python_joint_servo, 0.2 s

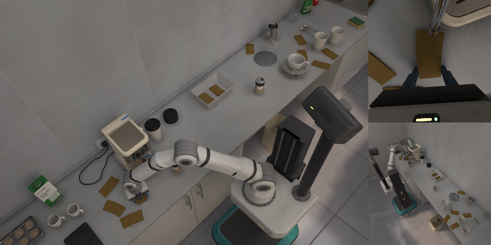R joints 43 49 86 0 45 61, 510 -417 12, 0 0 -100, -97 24 0, 59. Torso joints 543. Base. Camera 647 333 1534, -33 -50 -80, -75 66 -11
arm.servo_j([0.747, 0.850, 1.504, 0.001, 0.789, 1.066])
arm.gripper.move(0.059)
torso.move(0.543)
base.move(0.000, 0.000, 0.000)

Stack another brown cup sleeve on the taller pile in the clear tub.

arm.servo_j([0.734, 0.828, 1.524, 0.003, 0.791, 1.076])
arm.gripper.move(0.049)
